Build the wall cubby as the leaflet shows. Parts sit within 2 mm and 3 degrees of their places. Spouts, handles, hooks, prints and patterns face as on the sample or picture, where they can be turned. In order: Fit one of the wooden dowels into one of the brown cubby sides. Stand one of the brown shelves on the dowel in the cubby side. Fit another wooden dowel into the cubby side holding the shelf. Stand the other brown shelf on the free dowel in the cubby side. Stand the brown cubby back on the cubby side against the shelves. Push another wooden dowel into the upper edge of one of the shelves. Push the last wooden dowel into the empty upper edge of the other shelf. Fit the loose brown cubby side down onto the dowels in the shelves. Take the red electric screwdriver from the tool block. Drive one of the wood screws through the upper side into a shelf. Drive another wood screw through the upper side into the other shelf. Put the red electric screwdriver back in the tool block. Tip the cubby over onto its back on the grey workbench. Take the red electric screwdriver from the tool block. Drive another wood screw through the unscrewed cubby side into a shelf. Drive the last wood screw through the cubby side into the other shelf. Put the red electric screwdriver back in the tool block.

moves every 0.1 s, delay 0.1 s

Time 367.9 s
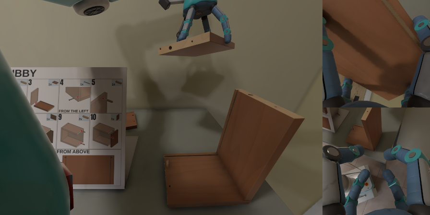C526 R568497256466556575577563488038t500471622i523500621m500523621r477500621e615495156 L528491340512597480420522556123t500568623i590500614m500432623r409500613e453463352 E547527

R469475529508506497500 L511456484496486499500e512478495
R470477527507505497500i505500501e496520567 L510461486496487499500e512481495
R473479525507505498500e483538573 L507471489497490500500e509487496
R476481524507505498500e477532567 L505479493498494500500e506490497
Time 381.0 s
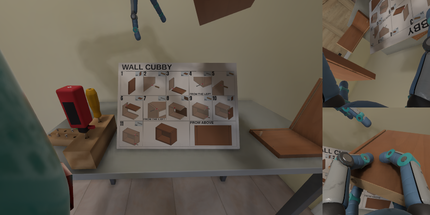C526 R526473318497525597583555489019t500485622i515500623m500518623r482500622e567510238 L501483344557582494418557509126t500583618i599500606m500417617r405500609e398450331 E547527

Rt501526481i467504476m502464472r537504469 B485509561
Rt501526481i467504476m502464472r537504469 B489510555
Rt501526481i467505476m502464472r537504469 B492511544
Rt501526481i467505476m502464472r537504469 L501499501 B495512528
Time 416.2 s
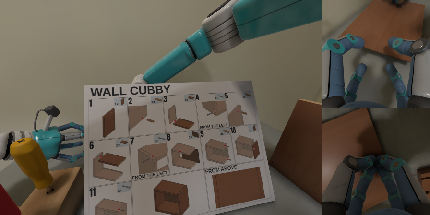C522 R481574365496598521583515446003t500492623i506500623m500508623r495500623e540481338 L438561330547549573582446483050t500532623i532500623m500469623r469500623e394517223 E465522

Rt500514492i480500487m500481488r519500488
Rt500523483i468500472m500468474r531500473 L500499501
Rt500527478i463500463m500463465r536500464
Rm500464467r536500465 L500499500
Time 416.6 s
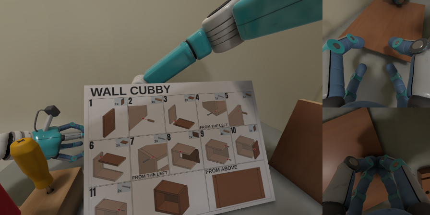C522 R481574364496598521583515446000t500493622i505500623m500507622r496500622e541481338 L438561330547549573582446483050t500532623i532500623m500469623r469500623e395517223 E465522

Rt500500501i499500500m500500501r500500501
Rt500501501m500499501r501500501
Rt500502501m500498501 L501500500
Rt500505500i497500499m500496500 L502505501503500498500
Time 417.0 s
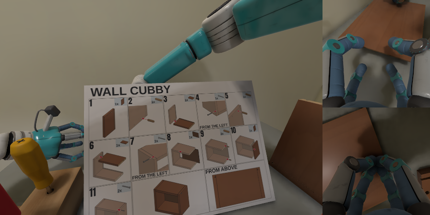C522 R481574365496598521583515446003t500492624i507500624m500508624r495500624e541481338 L438562330547549573582446483050t500532623i532500623m500469623r469500623e395517223 E465522

Rt500510494i484500491m500486492r514500492 L504510502505500497500
Rt500521485i469500477m500471478r529500478 L506512505505500497500
Rt500530475i460500461m500461462r539500461 L509510510504500498500
Rt500528477m500463464r538500463 L511507513
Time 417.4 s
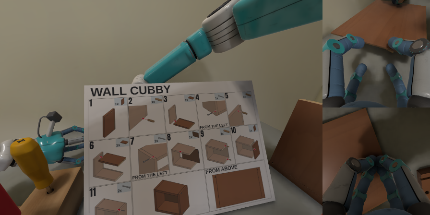C522 R481574365496598521583515446000t500493623i505500624m500507623r496500623e541481338 L440566332549542576580444479050t500532623i532500623m500469623r469500623e402525223 E465522

Ri462500463r537500463 L511504515
L511503516
L510502514
L506501508
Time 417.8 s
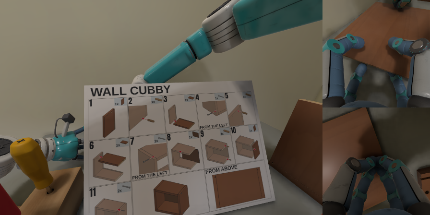C522 R481574365496598521583515446000t500494623i504500624m500506623r496500623e541481338 L445568339549541577580444479050t500532623i532500623m500469623r469500623e410526229 E465522

L502499503
hold
hold
Lt500496500i496500500m500504500r504500500
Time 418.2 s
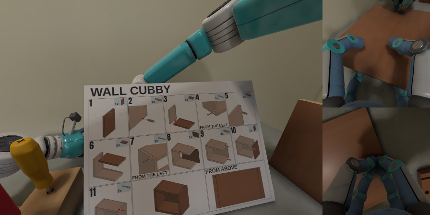C522 R481574365496598521583515446000t500494623i504500624m500506623r496500623e541481338 L446568340549541577580444479050t500532623i532500623m500469623r469500623e411526230 E465522

Lt500495500i495500500m500505500r505500500
Lt500495500m500505500
Lt500495500i495500500m500505500r505500500
Lt500495500i495500500m500505500r505500500
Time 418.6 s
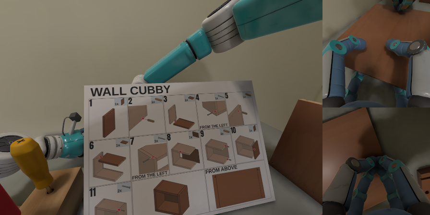C522 R481574365496598521583515446000t500494623i504500624m500506623r496500623e541481338 L446568340549541577580444479040t500527623i527500623m500473623r473500623e411526230 E465522

Lt500495500i495500500m500505500r505500500
Lt500495500i495500500m500505500r505500500
Lt500495500i495500500m500505500r505500500
Lt500495500i495500500m500505500r505500500
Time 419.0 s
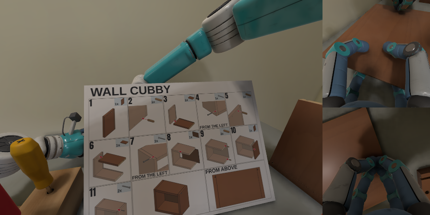C522 R481574365496598521583515446000t500494623i504500624m500506623r496500623e541481338 L445568340549541577580444479029t500521623i522500623m500478623r478500623e411526230 E465522

Lt500495500i495500500m500505500r505500500
Lt500495500i495500500m500505500r505500500
Lt500495500i495500500m500505500r505500500
Lt500495500i495500500m500505500r505500500
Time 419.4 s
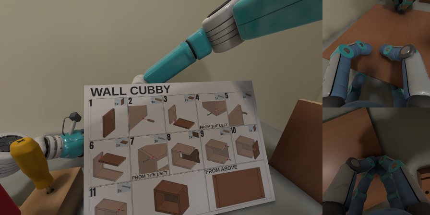C522 R481574365496598521583515446000t500494623i504500624m500506623r496500623e541481338 L445568340549541577580444479018t500515623i517500623m500484623r484500623e411526230 E465522

Lt500495500i495500500m500506500r505500500
Lt500495500i494500500m500506500r505500500
Lt500500499i494500500m500506500r506500500
Li494500500m500506500r506500500
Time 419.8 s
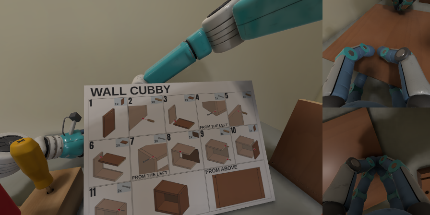C522 R481574365496598521583515446000t500494623i504500624m500506623r496500623e541481338 L446568340549541577580444479008t500510624i511500624m500489624r489500624e411526230 E465522

Lt500497499i497500499m500503499r502500499
Lt500486494i483500489m500517489r516500490
Lt500477486i470500475m500530475r529500476
Lt500473479i463500464m500536464r536500465
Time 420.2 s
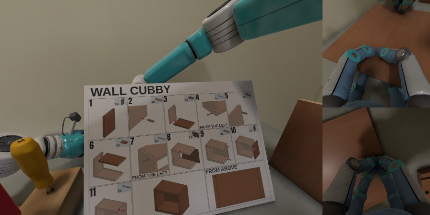C522 R481574365496598521583515446000t500494623i504500624m500506623r496500623e540481338 L446568340549541577580444479003t500508623i510500624m500492624r491500623e411526230 E465522

Lt500479485i468500473m500530474r529500475
Lt500481487i470500476m500529477r528500478
Lt500479484i467500472m500531473r530500474
Lt500476481i464500467m500534468r533500470
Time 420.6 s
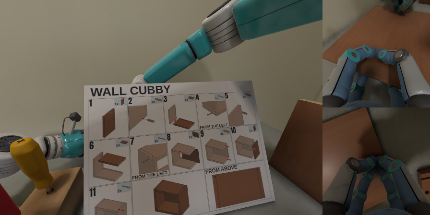C522 R481574365496598521583515446000t500494623i504500624m500506623r496500623e540481338 L446568340549541577580444479001t500507622i509500623m500493623r492500623e411527230 E465522

R500500499 Lt500475480i463500465m500535466r534500468
R500491498
R501480498 Li464499466m500535467
R501470498m500464465
R501467497 L500498499
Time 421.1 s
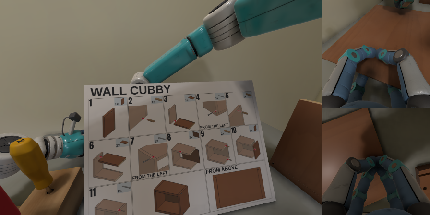C522 R481567364496598521583515446000t500494623i504500624m500506623r496500623e543476339 L446568340549540577580444478001t500507622i509500623m500492623r492500622e411527230 E465522

R501466498 L500489500t500480485i469499475m500529476r528499477
R501467498e506478500 L500479500t500482487i472499478m500526479r526499480
R501467497e505478500 L500473500i472499478m500527479r525499481e480480503
R501468497e506481499 L501472499i473499478r525499481e480479503
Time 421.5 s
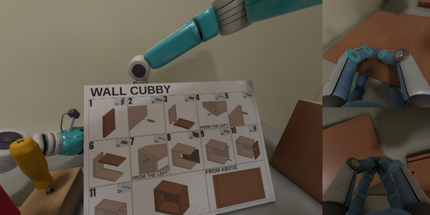C522 R481553363496598521583515446000t500494623i504500624m500506623r496500623e546467339 L445562340549541577580444479001t500507622i508500623m500493623r493500622e406522230 E465522

R501472497t500525480i465500466m500466469r535500467e506485499 L501473499i473499479m500526480r525499481e482480503
R501476498t500519486i472500477m500473479r528500477 L501471500i473498479r525498481e485480503
R501487498t500513491i480500486m500482487r519500486 L501473500t500481487i474498480r525498481e488482503
R500494499t500506496i490500494m500491494r510500494 L501476500t500480486i472498478m500527478r526498479e491484503
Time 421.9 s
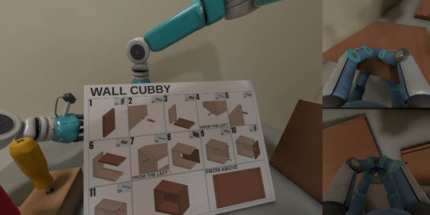C522 R481544362496598521583515447000t500494623i505500624m500506623r496500623e548461339 L445552340549542577580444479001t500507622i508500623m500493623r493500622e399513231 E465522

Rt500503498i494500497m500496497r505500497 L501486499t500478483i469498474m500530474r529498476e495491501
Ri494500497 L500494499t500475480i467498469m500533470r532498471e498497500
Rt500504497 Lt500474479i466498468m500534468r533498470e500501500
Rt500504497 L501498499i466498468r533498470
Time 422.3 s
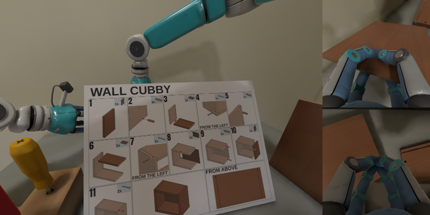C522 R481544362496598520583515446004t500492624i506500624m500509623r494500624e548461339 L445547340549542576580444479000t500507622i508500623m500493622r493500622e398510232 E465522

Li466498468r533498470
Li466498468m500534469r533498471
Li466498468r533498471
Li466498468r533498471
Li466498468r532498471
L501497498i466498468r532498471
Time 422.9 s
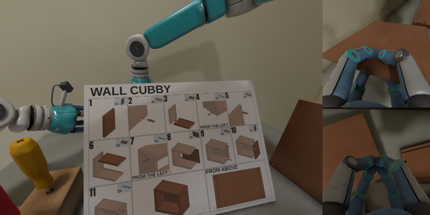C522 R481544362496598520583515447004t500491623i506500624m500509623r495500624e548461339 L446547340549542576580444479000t500507622i508500623m500493623r493500622e398510232 E465522

Li466498468r532498471
L501498499i466498468m500533469r532498471
Ri494500496 Lt500474478i466498468r532498471
Rr505500497 Li466498468r532498471
R503494497500500502500t500500499i498500498m500498498r501500498 L494494497i466498468r532498471
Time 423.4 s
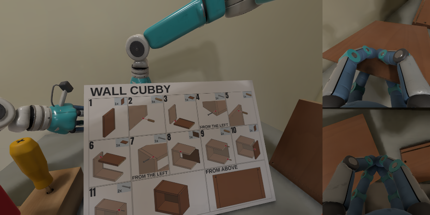C522 R481544362496598520583515446004t500491623i506500624m500509623r495500624e548461339 L446547340549542576580444479000t500507622i508500623m500493622r493500622e398510232 E465522

R508486493501499506500t500486501i514500501m500514501r485500501 L483488495499501502500i466498468r532497471
R514477489503498510500t500471501i532500501m500530501r468500501 L471481492498501505500i466498468r532497471
R519470485504497513500t500471500i536500500m500534500r464500500 L462474489498501507500i466497468r532497471
R521466482504496515500t500477499m500525499 L457471487498502508500i466497468r532497471
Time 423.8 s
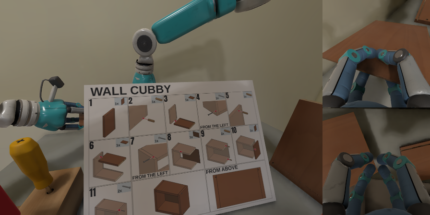C522 R485537359485596523582525449038t500473624i522500625m500525624r478500625e562455339 L436542338548546575583448480000t500507622i508500623m500493622r493500622e391505228 E465522

R521465481503496516500t500489499 L457471485497502508500i466497468r532497471e479475487
R521465482503496515500i506500499m500505499r494500499 L460470483497502508500i466497468r532497471e479471484
R520466483503497514500t500499500m500501500 L462468479497502509500i466497468r532497471e480472483
R517471485503497513500 L465467474496502509500i466497468r532497471e480471477
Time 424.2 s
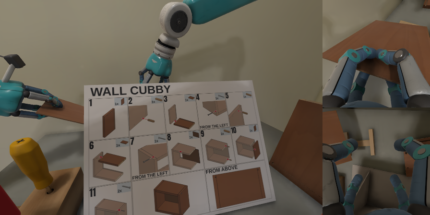C522 R493522352462589527577546455072t500457623i543500624m500543623r457500623e584450334 L418530331543555571588458479000t500507622i508500623m500493622r493500622e382493220 E465522

R513478488502497510500t500501500i499500500 L469466471496501510500i466497468r532497471e482471477
R509486492502498506500r501500500 L473466468496501510500i466497468r532497471e484471475
Rm500499500 L477465465496502509500i466497468r532497471e486471473
R501498499t500501500 L480465463496502509500i466497469m500533470r532497472e488471471
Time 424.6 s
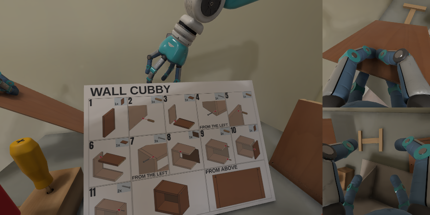C522 R498514347450582529571557460072t500458623i542500624m500543623r457500623e593449330 L404517318536565567593470479000t500507622i508500623m500493622r493500622e374480209 E465522

L484466461497502510500i466497469r532497472e489471469
L490467459497502510500i466497469r532497472
L495468456496502509500i466497469r532497472
L499468455496502508500i466497469r532497472
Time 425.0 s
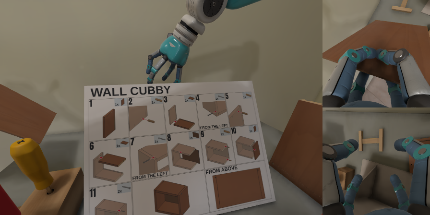C522 R498514348451582529571557460070t500458623i542500624m500542623r458500623e593449330 L398501298526574562596485477000t500507622i508500623m500493623r493500622e371468194 E465522

L504470455497502508500i466497469r532497472
L508472455497502508500i466497469r532497472
L510473456497501508500i466497469r532497472
L510476461497501506500i466497469r532497472
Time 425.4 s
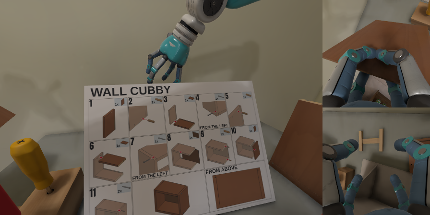C522 R498514348451582529571557460070t500458623i542500624m500542623r458500623e593449330 L400490279518580558597496476000t500507622i508500623m500493623r493500622e371459179 E465522

L508481469498501505500i466497468r532497471
L505489481498501503500i466497469r532497471
L502494492i466497469r532496472
Li466497469r532496472
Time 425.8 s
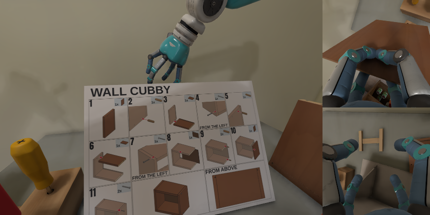C522 R498514348451582529571557460070t500458623i542500624m500542623r458500623e593449330 L402485270514582555597500475000t500507622i508500623m500493623r493500622e373455173 E465522

Li466497469r532496472
Lt500474477i466496469r532496472
R501496499 L501496499i466496469r532496472
R500490499e503502502 L501490499i466496469r532496472e499498502
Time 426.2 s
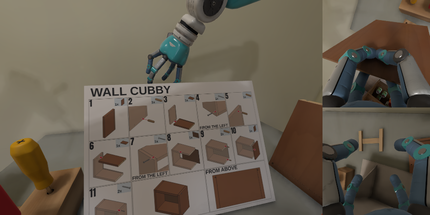C522 R498514348451582529571557460070t500458623i542500624m500542623r458500623e593449330 L402484270515582555597500475000t500507622i508500623m500493623r493500622e373455173 E465522

R500482499e505500503 L501482500i466496469r532496472e497495504
R501476500e505496503 L500476500i466496469r532496472e497493505
R501474500e504493502 L500474499i466496469r532496472e497492506
R501475499e503491502 L500475499i466496469r532496472e498490505
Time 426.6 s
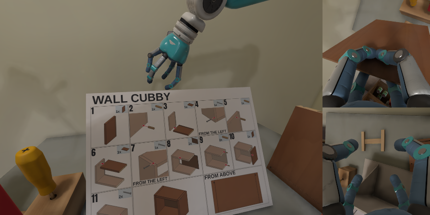C522 R498513348451582529572557460070t500458623i542500624m500542623r458500623e595454331 L402483270515582555597500474000t500507622i508500623m500493623r493500622e372459175 E465522

R500477499499500501500e502490502 L500477499i466496469r532496472e498488504
R500479499e502491502 L501478499i466496469r532496472e498488504
R500483500e501493503 L501481499i466496469r532496472e498490503
R500490500e500499503 L501489499i466496469r532496472e499497503
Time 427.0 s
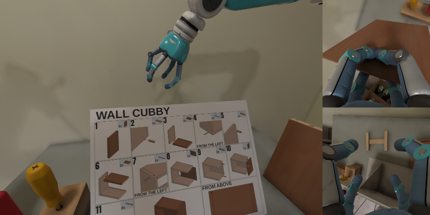C522 R498513348450582528571557459070t500458623i542500624m500542623r458500623e596460331 L402483270515582555597500475000t500507622i508500623m500493623r493500622e371463177 E465522

Re500504502 Li466496469r532496472e500502503
R501499499 Li466496469r532496472
Li466496469r532496472
Li466496469r532496472
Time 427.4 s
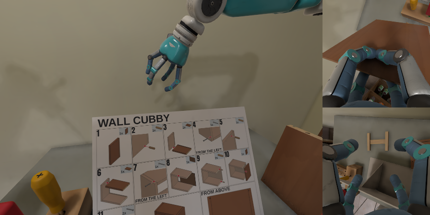C522 R498515348450582528571557459070t500458623i542500624m500542623r458500623e596464332 L402484270515582555597500474000t500507622i508500623m500493623r493500622e370466177 E465522

Li466496469r532496472
Li466496469r532496472 B496500500
Li466496469r532495472 B485500500
Li466496469r532495472 B470500500
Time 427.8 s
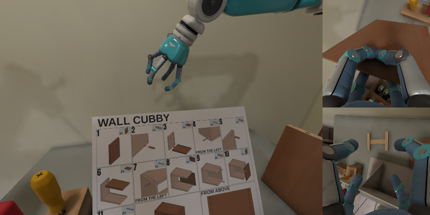C522 R498515348450582528571557459070t500458623i542500624m500542623r458500623e597463331 L402485270515582555597500474000t500507622i508500623m500493623r493500622e371466176 E465522

Li466496469r532495472 B458500500
L504496494i466496469r532495472 B449500500
Li466495469r532495472 B444500500
Li466495469r532495472 B443500500
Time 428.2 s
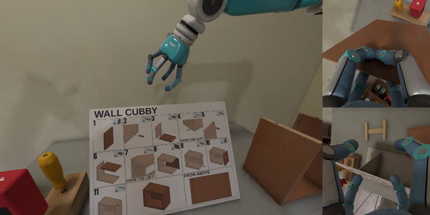C522 R498514348450582528571557459070t500458623i542500624m500542623r458500623e598463329 L402484270514582555597500474000t500507622i508500623m500493623r493500622e372466175 E465522

Li466495469r532495472 B447500499
Li466495469r532495472 B455500499
Li466495469r532495472 B466500499
Li466495469r532495472 B481500499
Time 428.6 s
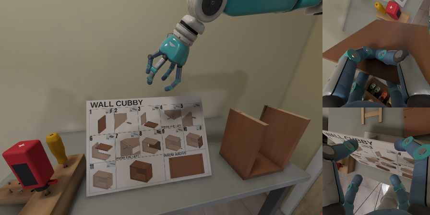C522 R498514348450582528571558460070t500458623i542500624m500542623r458500623e596464332 L402484270514582556597500474000t500507622i508500623m500493623r493500622e371466177 E465522

Li466495469r532495472 B493500498
Li466495469r531495472 B497500493
Li466495469r531495472 B497500486
Li466495469r531495472 B496500480
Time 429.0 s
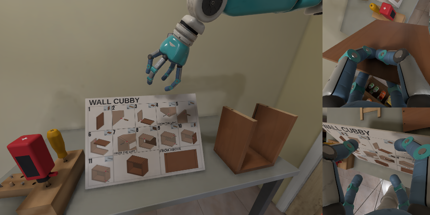C522 R498515348450582528571557459070t500458623i542500624m500542623r458500623e598463330 L402485270515582555597500474000t500507622i508500623m500493623r493500622e371466177 E465522

Li466495469m500533471r531495473 B494499473
R501498499 Li466495469r531495473 B493498466
R501499501 L500499501i467495469r531495473 B492498459
Li467495469r531495473 B490497451
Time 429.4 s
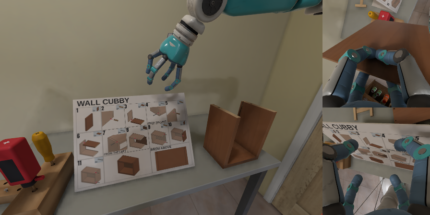C522 R498514348450582528571557459070t500458623i542500624m500542623r458500623e596463332 L402484270515582555597500474000t500507622i508500623m500493623r493500622e370466177 E465522

R501499499500501500500 L501498500i467495470r531495473 B488496444
R501498498 Li467495470r531495473 B487495437
L501498500i467495470r531494473 B485493428
R501499501 Li467495470r531494473 B484492420
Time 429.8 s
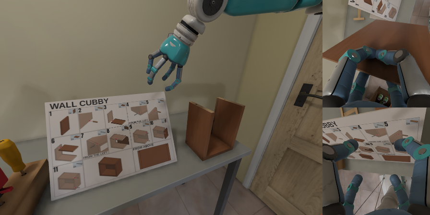C522 R498514348450582529571557459070t500458623i542500624m500542623r458500623e599463330 L402484270515582555597500474000t500507622i508500623m500493623r493500622e370466180 E465522

Li467495470r531494473 B483491411
Li467495470r531494473 B482490406
Li467495470r531494473 B480488402
L501499500i467495470r531494473 B480486395
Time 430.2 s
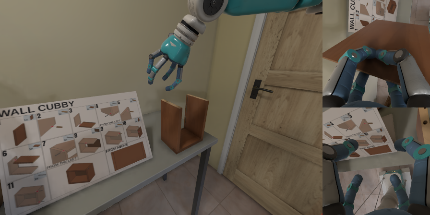C522 R499514348450582529571557459070t500458623i542500624m500542623r458500623e600463328 L402484271515582555597500474000t500507622i508500623m500493623r493500622e370466181 E465522

R501499500 Li467494470r531494473 B480484390
Li467494470r531494473 B479483387
Li467494470r531494473 B479481386
L500498499i467494470r531494473 B481478388
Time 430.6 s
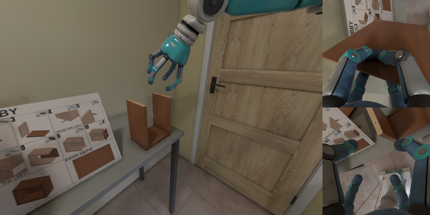C522 R499514348450582528571557459070t500458623i542500624m500542623r458500623e601463328 L402484271515582555597500474000t500507622i508500623m500493623r493500622e370466181 E465522

R500499500 Li467494470r531494473 B482476388
Li467494470r531494473 B483475387
Li467494470r531494473 B484473388
Li467494470r531494473 B486471391
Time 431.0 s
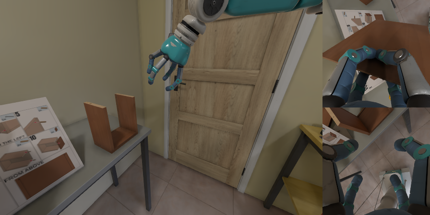C522 R499514348450582528571557459070t500458623i542500624m500542623r458500623e600463328 L402484271515582555597500474000t500507622i508500623m500493623r493500622e369467182 E465522

R500499500 L500499500i467494470r531494473 B486470393
Li467494470r531494473 B487469395
Li467494470r531494473 B488467399
Li467494470m499532471r531494473 B488465404
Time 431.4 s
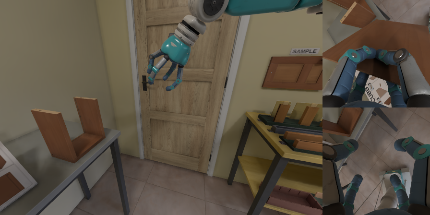C522 R499514348450582529571557459070t500458623i542500624m500542623r458500623e597463332 L402484271515582555597500474000t500507622i508500623m500493623r493500622e370467179 E465522

Li467494470m499532471r531494473 B488463408
Li467494470m499533471r531494474 B489462413
Li467494470m499533471r531493474 B490460419
R499499500 Li467494470m499533471r531493474 B491459425
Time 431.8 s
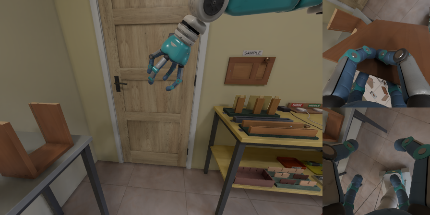C522 R499514348450582529571557459070t500458623i542500624m500542623r458500623e599463329 L402484271515582555597500474000t500507622i508500623m500493623r493500622e370467181 E465522

Li467494470m499532471r531493474 B492458432
Li467494470m499532471r531493474 B493456442
Li467494470m499532471r531493474 B494455455
R499499500 L499499499i467494470m499533471r531493474 B495454465
